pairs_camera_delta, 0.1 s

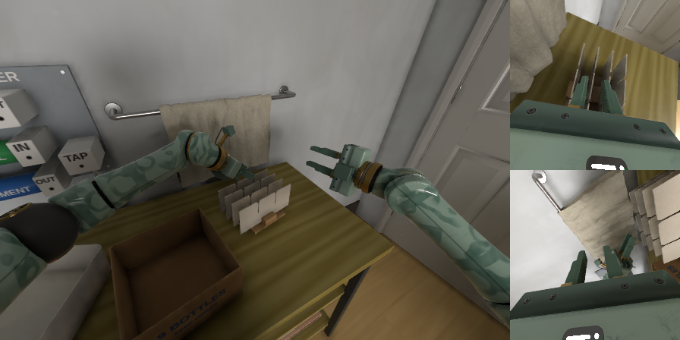R 155 -35 510, -67 -37 64, -18 92 34, 30. L -24 11 617, 58 31 75, 63 42 -66, 25. Base. Head 1 33. Camera 501, 0 -84 -54

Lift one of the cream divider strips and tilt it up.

R: position x=+0 y=+0 z=+1 | L: position x=+4 y=+10 z=+11 rotation rx=+0.2 ry=-0.2 rz=+0.2 | base forward=+0 left=+0 turn_left=+0.0 | head pan=-0.1 tilt=+0.1
